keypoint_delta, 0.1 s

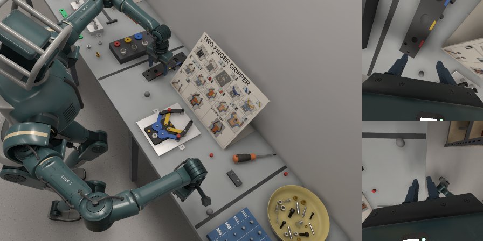R 156 1089 383, 0 100 0, -67 0 -74, 22. L 37 1109 980, 0 100 0, 83 0 -56, 73. Base. Camera 1995, 11 84 53, 99 -13 0

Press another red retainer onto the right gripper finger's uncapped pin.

R500500500 L483500556509500517493500487 B500500500
